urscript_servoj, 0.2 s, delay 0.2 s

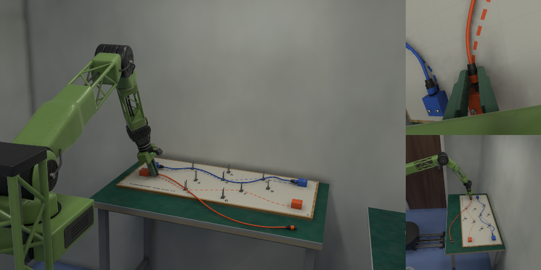R joints -6 70 76 -39 29 -48, 1065 26 24, 20 -29 -94, -98 3 -22, 16. Torso joints 833. Base. Camera -859 -696 859, 93 24 -29, 26 -96 4
servoj([-0.0993, 1.2221, 1.3238, -0.6724, 0.5129, -0.8294])
rq_move(215)
set_torso([0.833])
set_base([0.000, 0.000, 0.0000])

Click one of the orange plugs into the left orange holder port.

servoj([-0.1114, 1.2248, 1.3175, -0.6687, 0.5203, -0.8226])
rq_move(255)
set_base([0.000, 0.000, -0.0008])
